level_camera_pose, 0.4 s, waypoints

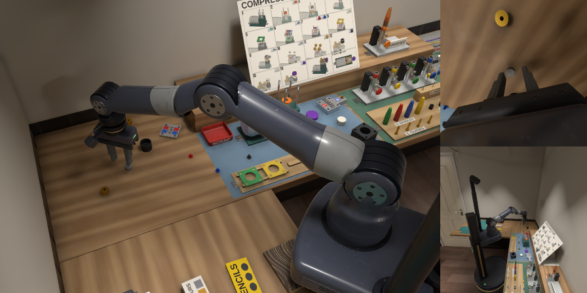R -283 916 868, 0 100 0, -96 0 29, 37. Base. Camera 964, 0 71 71, 100 -1 0
R429729467500600500404500529037 B500500500

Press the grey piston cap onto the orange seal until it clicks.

R431731468
